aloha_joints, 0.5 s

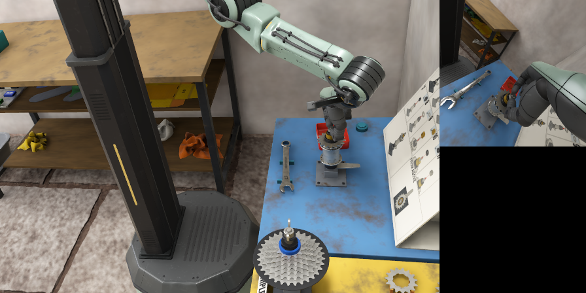R joints 37 44 35 27 -109 -136, 546 -255 965, -1 4 -100, -20 98 4, 7, tips 22 35 129, 24 70 131, 8 52 89, -13 48 80. Torso joints 839. Base. Camera 491 -1179 1679, -20 76 -62, 98 14 -14
[0.640, 0.769, 0.618, 0.463, -1.901, -2.378, 0.06, 0.022, 0.035, 0.129, 0.024, 0.070, 0.131, 0.008, 0.052, 0.089, -0.013, 0.048, 0.080, 0.839, 0.000, 0.000, 0.000]

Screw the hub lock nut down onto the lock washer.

[0.732, 0.532, 1.050, 0.669, -1.779, -1.814, 0.00, 0.025, 0.059, 0.118, 0.028, 0.050, 0.119, 0.008, 0.052, 0.082, -0.013, 0.048, 0.074, 0.839, 0.000, 0.000, 0.000]
